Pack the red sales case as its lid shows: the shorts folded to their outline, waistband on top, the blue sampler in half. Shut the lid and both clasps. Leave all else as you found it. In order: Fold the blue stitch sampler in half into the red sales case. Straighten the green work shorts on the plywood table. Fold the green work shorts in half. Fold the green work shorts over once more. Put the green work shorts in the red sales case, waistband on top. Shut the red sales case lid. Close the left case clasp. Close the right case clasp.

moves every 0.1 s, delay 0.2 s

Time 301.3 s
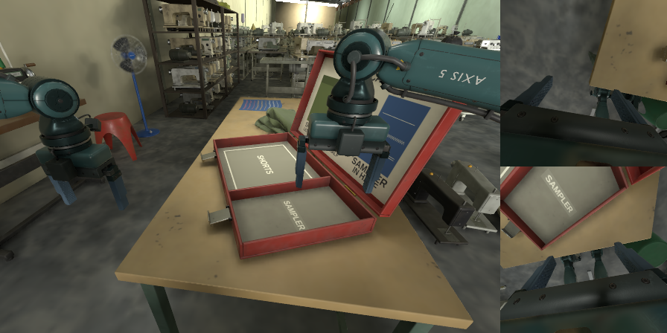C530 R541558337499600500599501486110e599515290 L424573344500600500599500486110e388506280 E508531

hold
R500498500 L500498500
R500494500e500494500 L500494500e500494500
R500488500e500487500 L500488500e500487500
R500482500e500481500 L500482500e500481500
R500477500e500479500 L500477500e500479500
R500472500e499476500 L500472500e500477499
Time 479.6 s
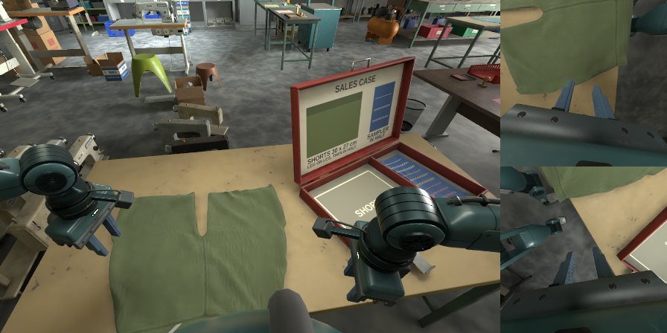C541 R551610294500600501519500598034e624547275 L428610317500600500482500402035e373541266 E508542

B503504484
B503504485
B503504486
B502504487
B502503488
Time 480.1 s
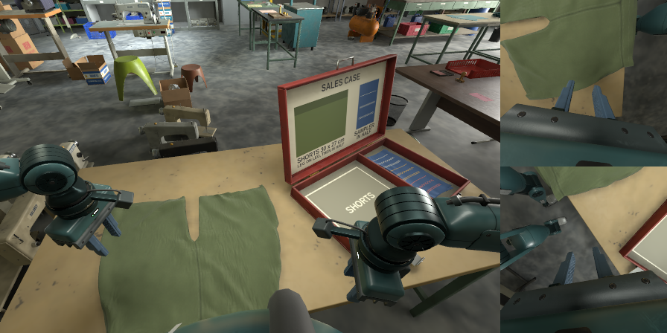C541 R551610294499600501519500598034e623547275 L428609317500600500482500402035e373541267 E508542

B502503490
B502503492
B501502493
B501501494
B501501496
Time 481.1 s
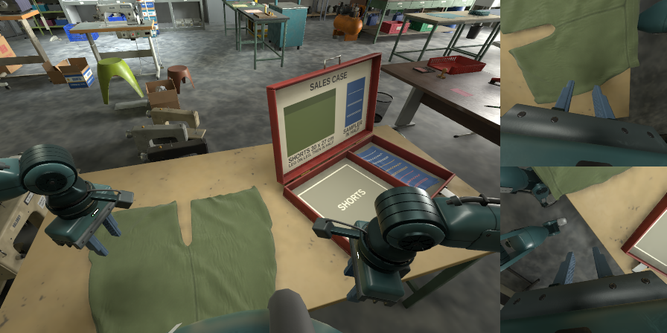C541 R551610294500600501519500598034e624547274 L428610317500600500482500402035e373541267 E508542

B501502495
B501502494
B501502493
B501502492
B502502492
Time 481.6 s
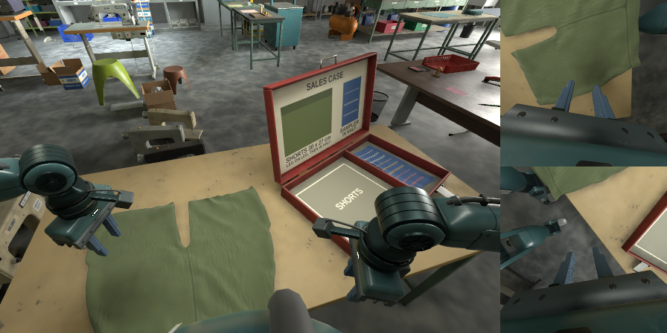C541 R551610294500600501519500598034e624547274 L428609317500600500482500402035e373541267 E508542

B502502492
B502502492
B501502492
B501502492
B501502493
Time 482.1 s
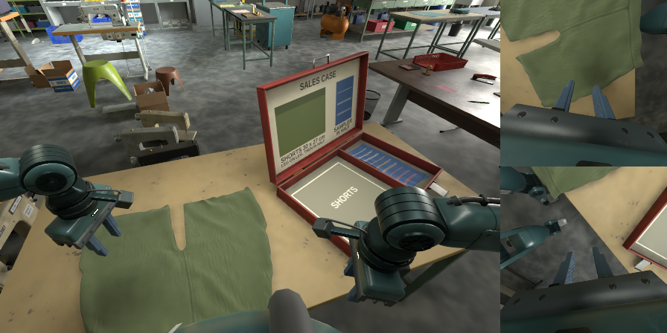C541 R551610294500600501519500598034e623547274 L428609317500600500482500402035e373541267 E508542

B501502495
B501502496
B501501497
hold
hold
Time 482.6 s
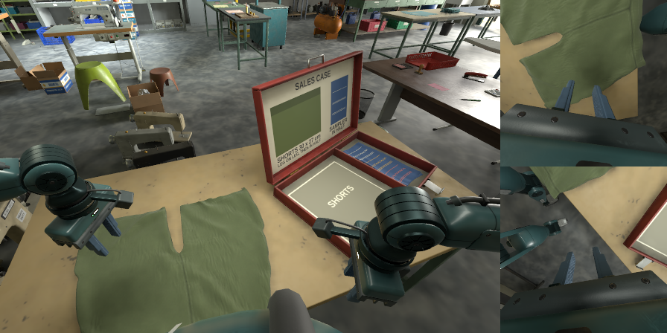C541 R551610294500600501519500598034e624547274 L428609317500600500482500402035e373541267 E508542

hold
hold
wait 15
R499500500 L501500501500499500500
R499500501500501500500 L503500503500498500500
R497500501500503500500 L506500506501496499500
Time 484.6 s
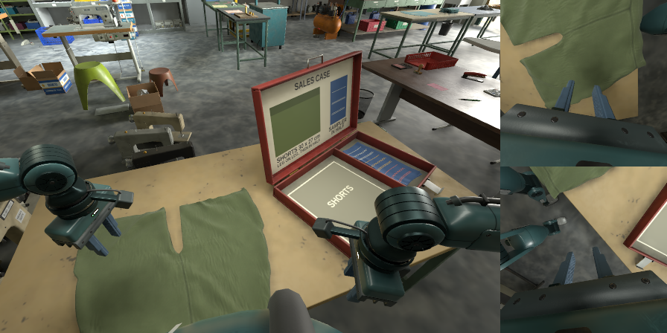C541 R551610294500600501519500598034e624547274 L428609317500600500482500402035e373541268 E508542

R496499501500504500500 L508499508501494499500
R494499502500505500500 L510499510501492499500
R493499503500507500500 L513499513501489499500
R491499503500508500500 L517499516501487499500
R490499504500509500500 L519499519502485498500
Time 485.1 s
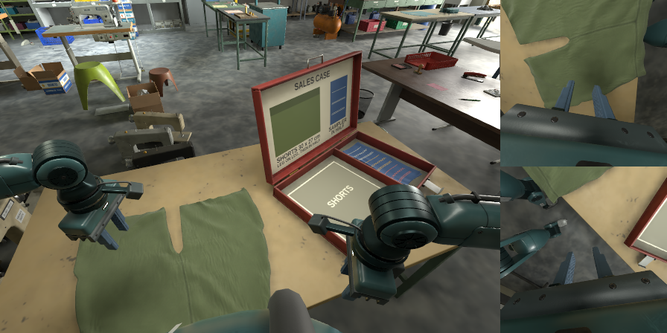C541 R549609295500600501526499597034e622548276 L432609321501600502493502400035e374543271 E508542

R489499504500510500500 L520499521502484498500
R489498504500510500503 L521499521502484498500
R489498504500510501500 L522499521502484498500
R489499504499511501500 L522499521502483498500
R488499504499511500500 L522498521502483498500
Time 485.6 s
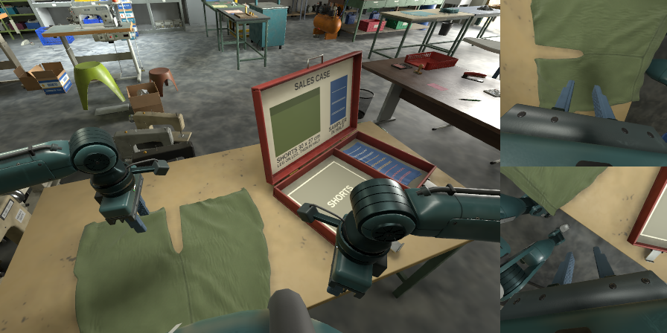C541 R543608297500600501542499591037e618549281 L443609331503600505522505402035e380549283 E508542

R488498505500510500500 L521498521502483498503
R489498504500510500500 L521499522502483498500
R489499504500511500500 L522499521502483498500
R489499504500511500500 L522498521502483498500
R488498504500510500500 L521498522502483498500e519503519
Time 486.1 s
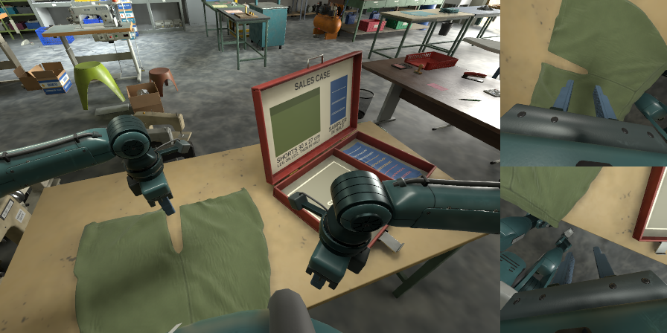C541 R537608299500600500559500581037e612550286 L455608343504599510551506414038e389554294 E508542

R489498504500510500500 L521499521502484498500
R489499504500510500500 L521499521503484498500
R489499504500511501500 L521499521502483498500
R488498504500511501500 L521498521502483498500
R488498504500510500500e489498508 L521498521502483498500
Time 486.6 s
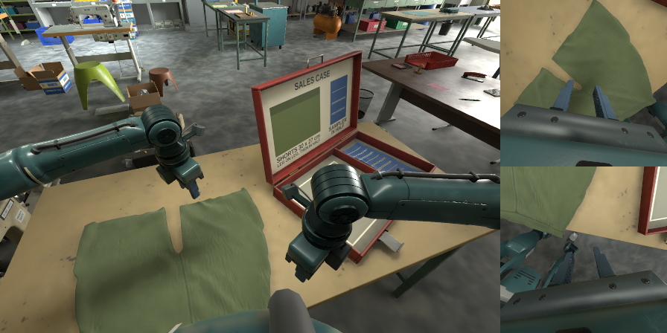C541 R531607301500600500574500568037e606551291 L466607354504599515576507435038e400556304 E508542

R489499504500510500500 L521499522502484498500
R489499504500511500500 L521499522502484498500
R489499504500511500503 L521499521503483498500
R489498504500510500500 L521498521503483498500
R489498504500510500500 L521498521502483498500
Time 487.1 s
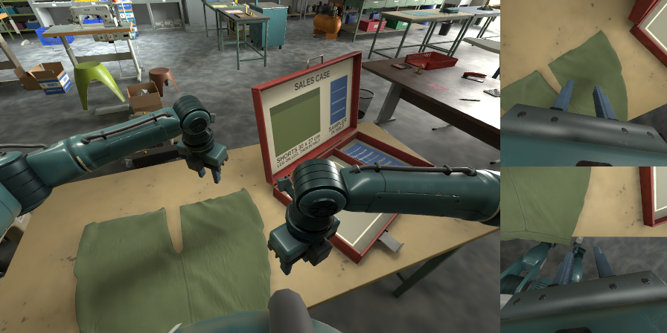C541 R525606303500600500586500551037e601552295 L477606366502598519592506462038e413559312 E508542

R489498504500510500500 L521498521502483498500
R488499504500510500500 L520498521502484498503
R489499504500510501500 L520499520503484498500
R489499504500510501500 L519499519503485498500
R491499504500509500500 L517499517502487499500
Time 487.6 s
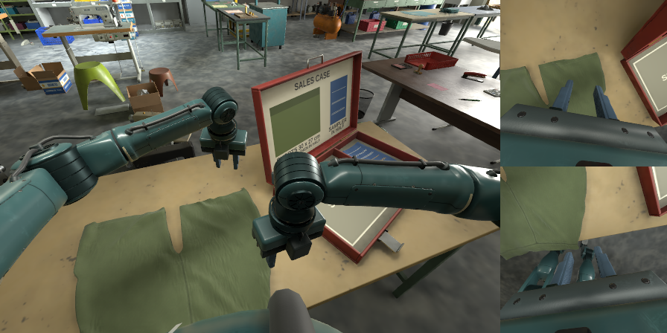C541 R519605306500600500594500534040e594553298 L489606377499597523600503492041e428559318 E508542

R492499503500507500500 L514498515501489499500
R494499502500505500500 L511499512501491499500
R495499501500504500500 L509499509502492499500
R497499501500503500500 L506499506501495499500
R498500501500502500500 L503499504501497499500
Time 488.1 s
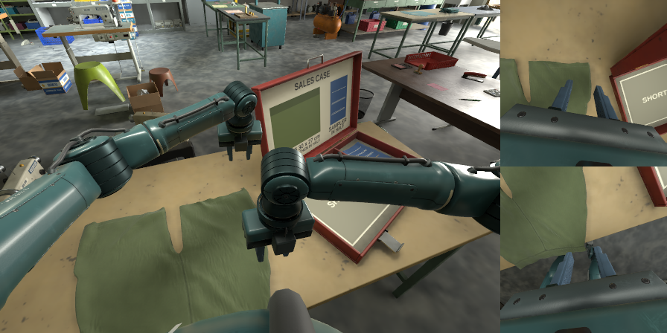C541 R515605307500600500598500521040e590553300 L497605385495597525599501514041e443558321 E508542

L501500502
hold
hold
hold
R500503500e501501500 L500504500e499500501
R500509500e501507500 L500510500e500506501
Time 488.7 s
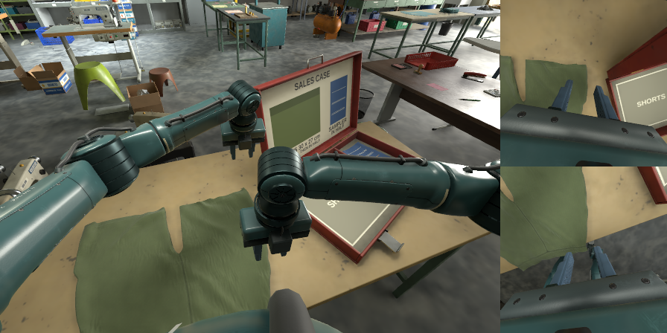C541 R514605307500600500598500518040e589554300 L498605386495597526598500519041e445557321 E508542

R500516500e501514500 L500516500e500514500
R500522500e501519500 L500522500e500519500
R500524500e501522500 L500524500e500521500
R500523500e501522500 L499522500e501522500
R500519500e501520500 L500519500e501520500
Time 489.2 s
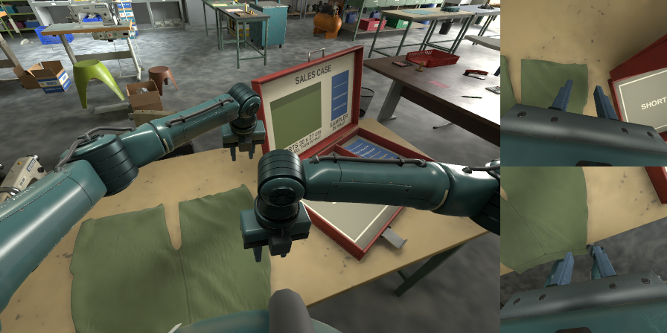C541 R514606307500600500598500518040e589552300 L498607386495597526598500519041e445556321 E508542

R500518500e500519500 L500519500e501519500
R500518500e500518500 L500518500e500517500
R500516500e500517500 L500516500e500516501
R500517500e500518500 L500517500e500518501
R500519500e500519500 L500519500e501520500
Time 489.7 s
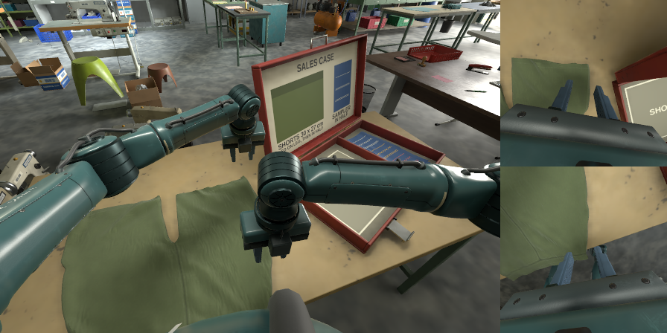C541 R514607307500600500598500518040e589553300 L498607386495597526598500519041e445557321 E508542

R500519500e500518500 L500519500e501519500
R500517500e500517500 L500517500e500517501
R500518500e500518500 L500518500e500518501
R500519500e500519500 L500518500e500519500
R500519500e500519500 L500519500e501519500
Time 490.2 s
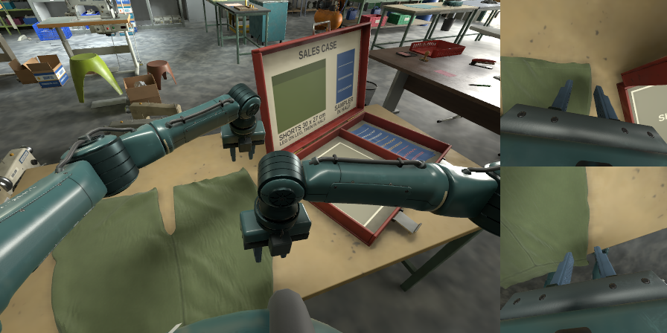C541 R514606307500600500598500518040e589553300 L498607386495597526598500519041e445556321 E508542

R500518500e500518500 L500518500e500518500
R500514500e500516501 L500515500e500516501
R500509500e500512501 L500509500e500512501
R500503500
hold
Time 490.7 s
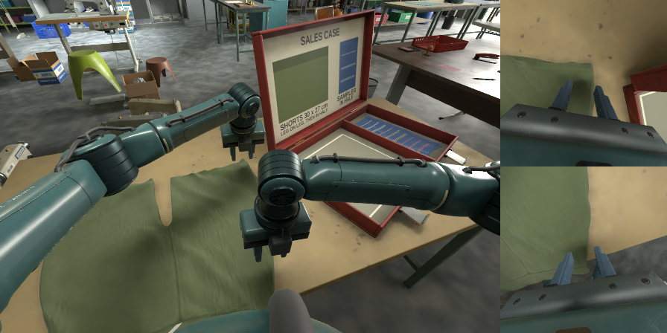C541 R514605307500600500598500518040e589553300 L498606386495597526598500519041e445556321 E508542

hold
hold
hold
R500503500 L501503503
R500506500500501500500 L503505507500501500500
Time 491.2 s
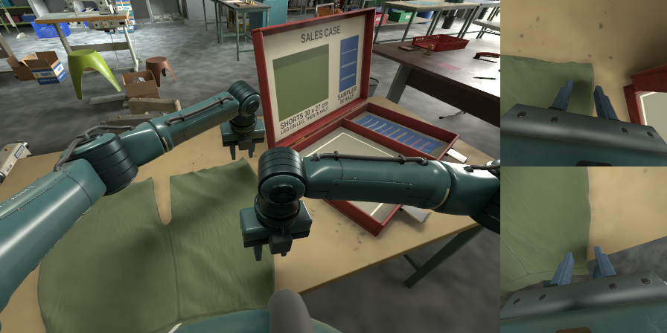C541 R514605307500600500598500518040e589553300 L498605386495597526598500519041e445557321 E508542

R500510500 L504509510
R500513499500501500500 L505512511500501501500
R500515499500501500500 L504514510500501501500
R500516500 L502515508500501500500
R500517500500501500500 L499516505500501500500
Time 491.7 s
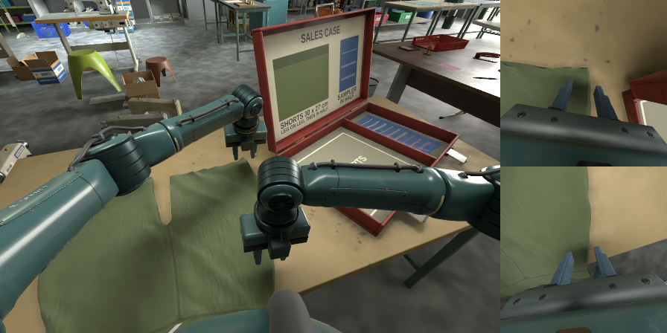C541 R514610307500600500599500517040e589555300 L500610390495597525599500517041e451557321 E508542

R500517500 L499517504
R500514500 L499514502
R500511500 L499511501
R500506500 L500506500
hold
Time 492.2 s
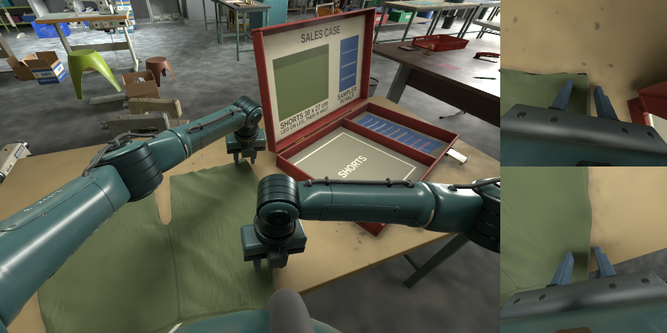C541 R514618307500600500599500516040e589560298 L500618393495597525599501516041e455559320 E508542

hold
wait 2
R500501500 L499501501
L500502501
R500502500 L500502500
R500502500 L500502500
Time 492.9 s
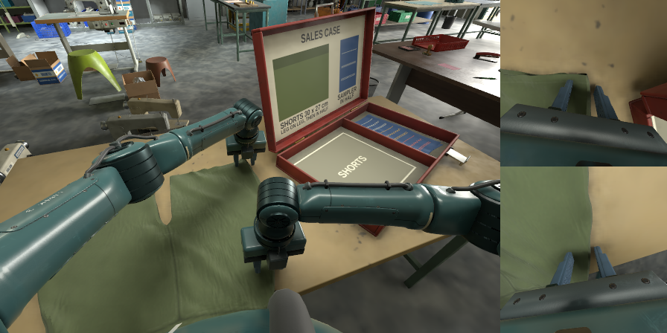C541 R514619307500600500599500516040e589560298 L499619393495597525599501516041e456560320 E508542

L499502501
R500501500 L500502501
R500502500 L500502500
L500502500
R500502500 L500502501
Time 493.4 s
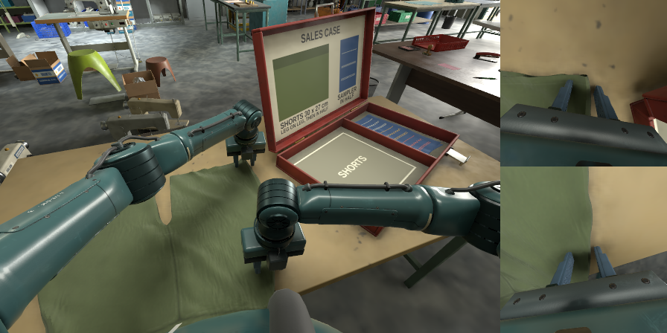C541 R514620307500600500599500516040e589561298 L499620393495597525599500516041e457560320 E508542

L500502501
R500502500 L500502500
R500501500500500500460 L500502500500500500460
hold
R500500500
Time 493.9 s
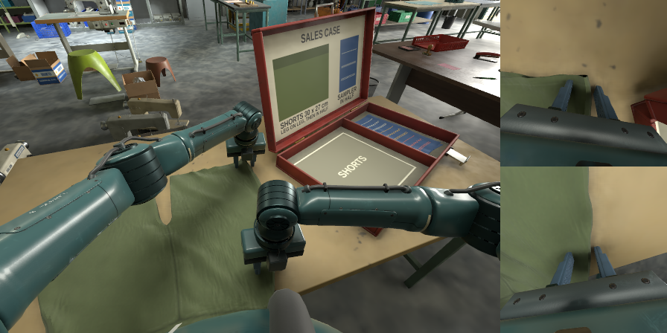C541 R514621307500600500599500516040e589561298 L500621393495597525599500516041e457560320 E508542

hold
hold
R500501500
R500502500 L499502500
hold
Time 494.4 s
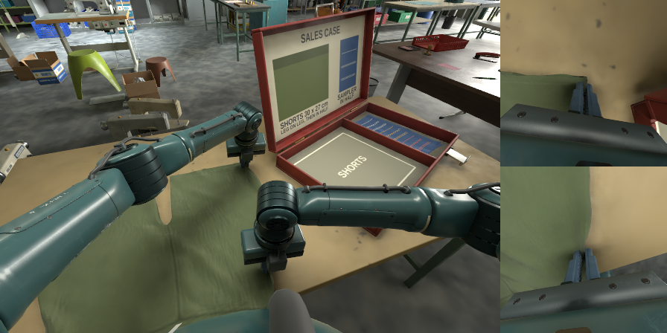C541 R514621307500600500599500516005e589561298 L500621393495597525599501516003e457560320 E508542

hold
hold
R500501500
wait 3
R500500499 L499500500
R499498499 L498498500
R498495499 L497492499
R497491499500499500500 L496486498
R496488499 L495482497500499500500
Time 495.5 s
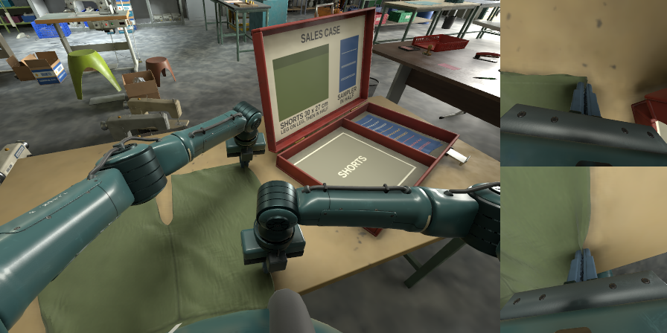C541 R514620307500600500599500516003e588561298 L499621393495597525599501516003e457560320 E508542

R496487498500499500500 L494479497
R495486498500499500500 L492478497500499500500
R495485498499498500500 L491478496500498500500
R494485498 L491478496
R494486498500499500500 L491478496500498500500
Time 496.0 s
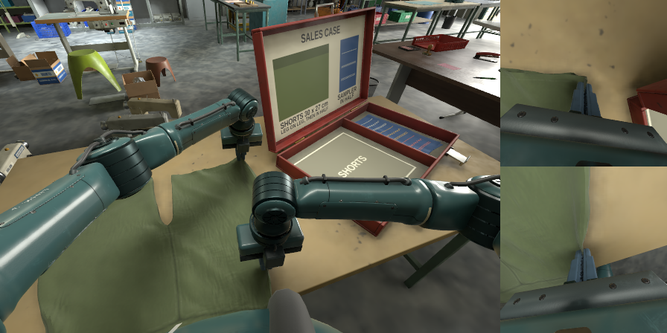C541 R512614306500600500598500517003e587559299 L496611392495597526598501517003e450558321 E508542

R494487498500498500500 L491479496
R494487497 L490480496500499500500
R494488497500499500500 L489480496500498499500
R493488497500498500500 L489480496
R492488498 L488481495500498499500
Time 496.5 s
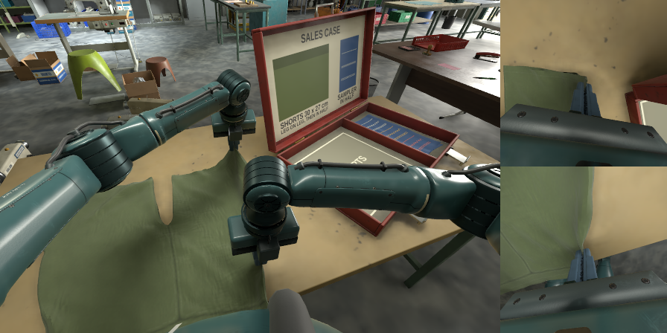C541 R509607305500600500598500520003e584556301 L491599390494596526598500520003e442555321 E508542

R492488498500498500500 L487481495500498498500
R491488498500498500500 L487481495500498498500e483492499
R491489497500498500500 L486481496500498498500
R491489497500498500500 L486482495501498497500
R491490498500498500500 L486483495501498497500
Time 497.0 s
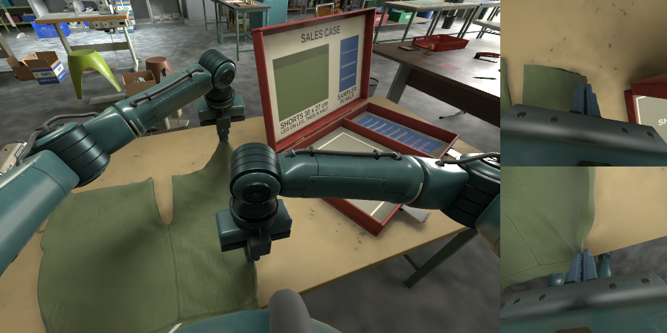C541 R505600304500600500597500524003e580553303 L484589387496597526597497523003e434551321 E508542

R492492498499498500500 L487486496500498497500
R493494498 L489489497500498498500
R495495499500499500500 L493492498
L496495499500499499500
R499499500
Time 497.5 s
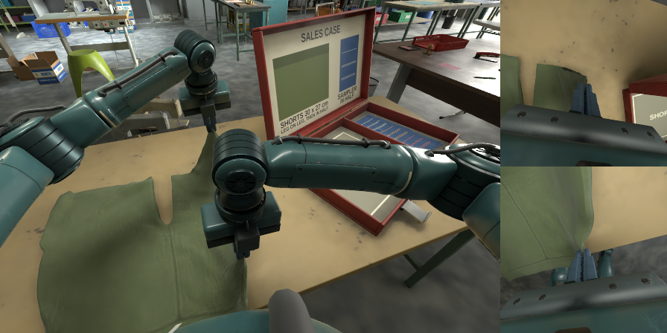C541 R500595303500600499596500527003e575550305 L477580385500596527596493527003e426549320 E508542

L499500500
hold
hold
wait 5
B499503501
B496508504
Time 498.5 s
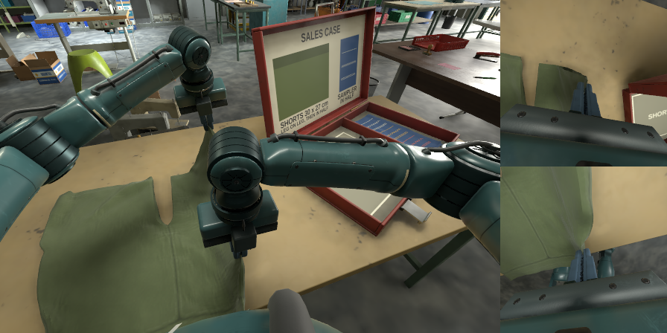C541 R499594303500600500596500527003e574550305 L476579384501596527596492528003e425549319 E508542

B493514506
B490519508
B488524511
B486528513
B484532514
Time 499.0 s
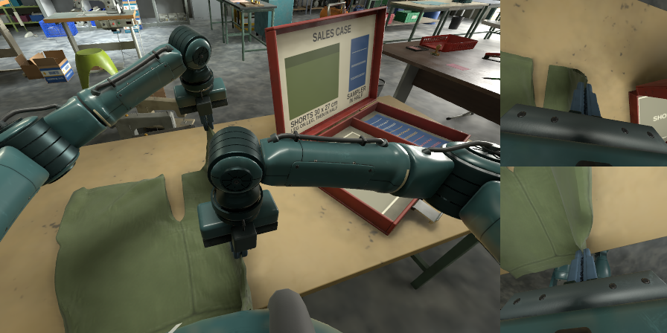C541 R499594303500600500596500527003e575550305 L476579384500596527596492528003e426549320 E508542

B483534515
B482535516
B481536516
B481536516
B482535516
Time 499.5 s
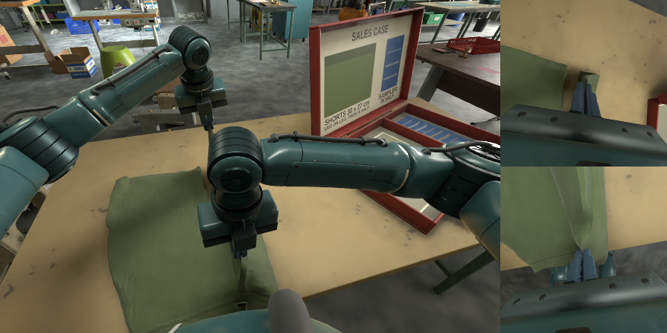C541 R499594303500600500596500527003e576550305 L476579384501596527596492528003e427549320 E508542

B484533515
B485530513
B487526512
B489522510
B492517508
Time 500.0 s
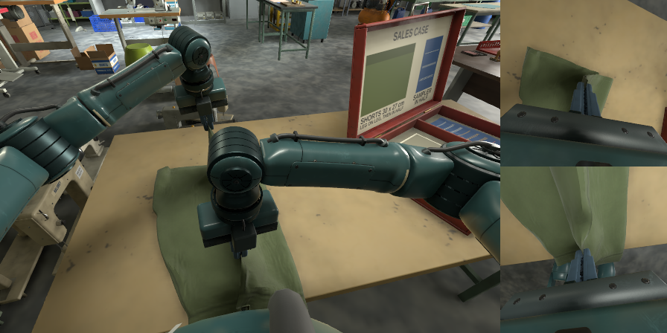C541 R499594303500600500596500527003e576550305 L476579384501596527596492528003e427549320 E508542

B494511505
B497505502
hold
hold
hold
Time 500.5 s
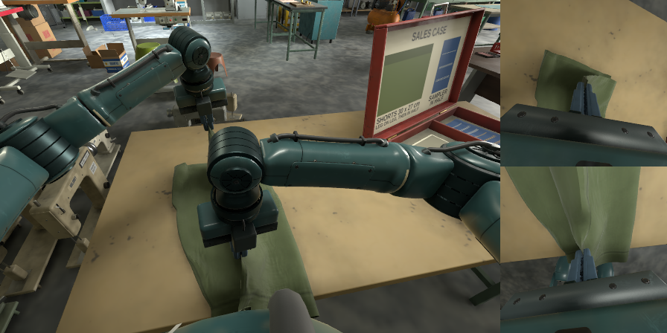C541 R500594303500600500596500527003e574550305 L476579384501596527596492528003e425549319 E508542

hold
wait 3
R499501500 L499501500
R498502500500499499500 L497503500500499499500
R496503500 L494506499501499498500
R494504500501499498500 L491509499501499497500
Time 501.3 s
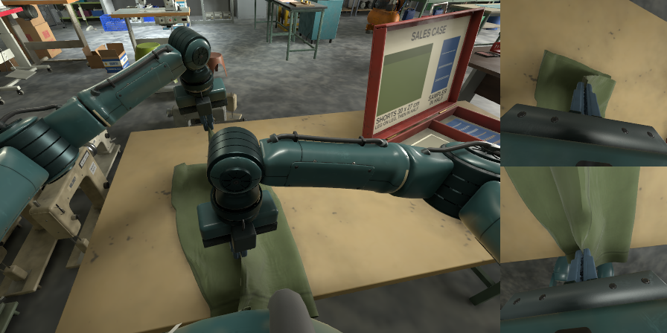C541 R499595303500600500596500527003e574550305 L476579384501596527596492528003e425549319 E508542

R493506500501499497500 L487512499501499496500
R491508500501498496500 L486514499501498495500
R491509500501498497500 L485516498502498495500
R491509499502498497500 L486516498502498495500
R491509499502498497500 L486516499502498494500
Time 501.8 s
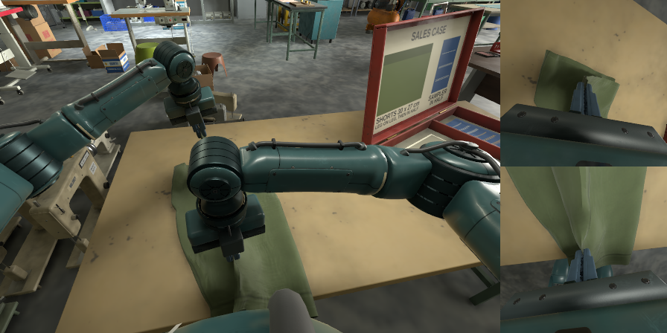C541 R495598303506600501595494530003e568550306 L470585384507596529594484530003e418553316 E508542

R491509500501498497500 L487516499502499494500
R492510500501498497500 L487516499502499495500
R493510500501498497500 L487517499502498495500
R492510500501498497500 L487517499502498494500
R492510500501499497500 L488518499502499494500
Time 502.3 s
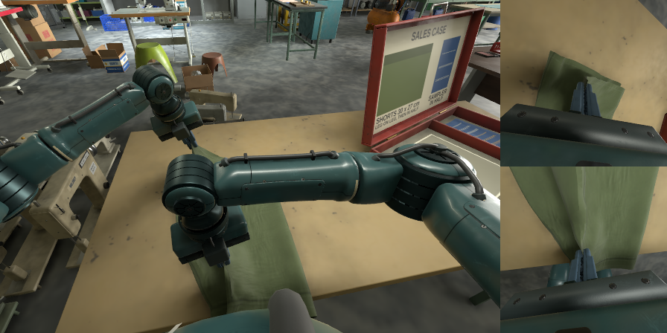C541 R491603303511599504594488533003e561551306 L463594383515593533591474532003e409559309 E508542

R493510500502499497500 L489518499502499495500
R494511500502498497500 L489518500502498495500
R493511500501498497500 L489518500502498495500
R493511500501499497500 L489518499502499494500
R494511500501499497500 L490518499502499494500
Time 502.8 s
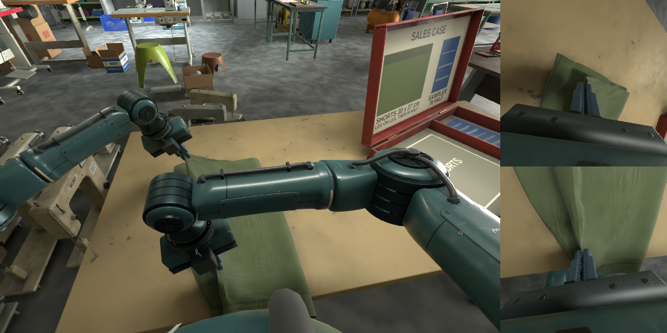C541 R487609303517598507592482535003e554552305 L457604383523590537587464533003e402564303 E508542

R494511500501499497500 L490518500502499495500
R495510500501499498500 L492516500502499496500
R496508500501499498500 L493513499502499497500
R498506500 L496509499501499497500
R499504500 L498505500e497499498
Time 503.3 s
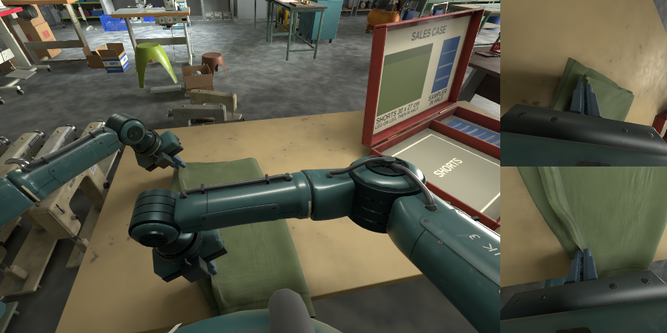C541 R484614303521597508590477536003e548554304 L452613383531586540583455533003e397568296 E508542

hold
hold
L500500500
hold
R500499500500500499518 L500500500501500500517
R498499500 L499499500
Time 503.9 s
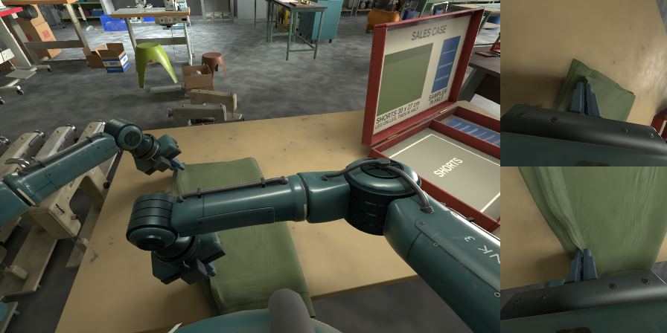C541 R484616303522597509590476537003e546555304 L451615383532585541582453534003e396568295 E508542

R497498500 L498498500
R498498500501500500500
L500499500500501500500
L501500500
hold
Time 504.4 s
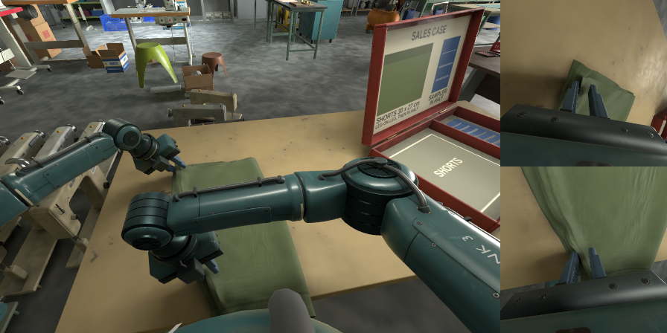C541 R483615303523597510590475536021e545555303 L450614383532585541582453533020e395568295 E508542

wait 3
R498500499 L497500499
R495499498500500500503 L494499498500499500503
R491498497499499500500 L489497497
R488496496499499500504 L486495496500499500505
R490495496500499500500 L484493496499498500500
